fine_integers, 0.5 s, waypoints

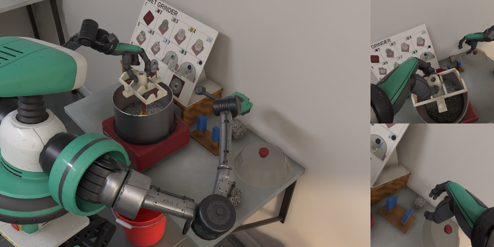R 628 -263 184, 24 22 -95, 97 2 25, 43, tips 15 18 124, 23 76 126, 7 75 125, -10 40 66, -22 39 60. L 485 8 310, 1 -37 -93, -98 16 -8, 25, tips 14 -24 124, 24 -64 125, 6 -64 125, -10 -43 56, -22 -42 50. Base. Camera -284 -747 1050, 60 45 -67, 60 -80 0
62829,-26331,18442,21296,22245,5060,4255,1530,1792,12431,2340,7562,12583,683,7532,12528,-1019,4018,6577,-2164,3867,5958,48465,788,31023,18435,-22076,4368,2542,1408,-2361,12419,2416,-6373,12488,639,-6433,12512,-977,-4275,5571,-2183,-4158,5044,0,0,0

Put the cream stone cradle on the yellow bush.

62818,-26338,18441,21296,22244,5060,4276,1518,1750,12431,2338,7574,12585,680,7536,12525,-1025,4023,6580,-2139,3864,5964,48489,1022,28755,19010,-21723,4139,1075,1808,-4561,11819,2239,-5328,12137,588,-5508,12162,-1016,-4243,5602,-2137,-4135,5059,3,-7,-3
